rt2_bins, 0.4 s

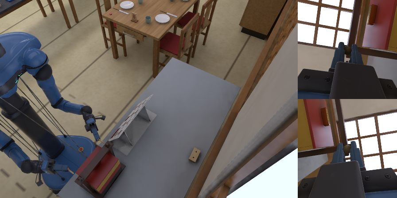R 507 -118 302, 87 49 0, 0 0 100, 16. L 533 125 301, 86 -50 0, 0 0 -100, 16. Base. Camera 1114 -180 1531, -31 48 -82, 84 54 0

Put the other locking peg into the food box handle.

0 128 128 128 128 128 128 254 135 128 129 128 128 128 254 128 128 128
